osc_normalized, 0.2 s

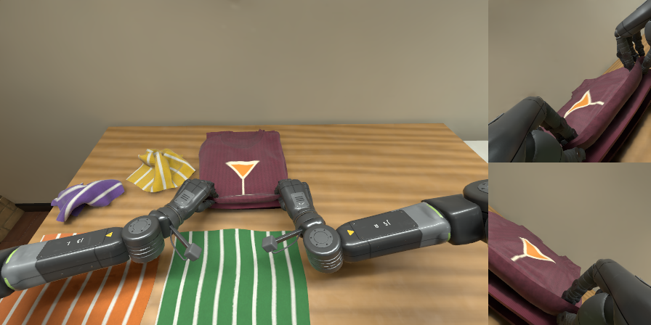R 419 -107 863, 56 10 -82, 81 15 57, 3, tips 15 33 125, 23 50 126, 9 53 127, -13 48 122, -28 49 110. L 411 93 862, 49 -28 -82, -71 41 -57, 3, tips 19 -33 125, 22 -52 126, 5 -50 125, -13 -47 121, -28 -49 109. Base. Head 0 46. Camera 95 0 1372, 66 0 -75, 0 -100 0

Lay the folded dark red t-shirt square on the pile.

[-0.003, 0.004, -0.002, 0.000, 0.000, 0.000, 1.00, 0.000, 0.000, 0.000, 0.000, 0.000, 0.000, 0.000, 0.000, 0.000, 0.000, 0.000, 0.000, 0.000, 0.000, 0.000, 0.000, 0.000, 0.000, 0.000, 0.000, 0.000, 1.00, 0.000, 0.000, 0.000, 0.000, 0.000, 0.000, 0.000, 0.000, 0.000, 0.000, 0.000, 0.000, 0.000, 0.000, 0.000, 0.000, 0.000, 0.000, 0.000, 0.000]
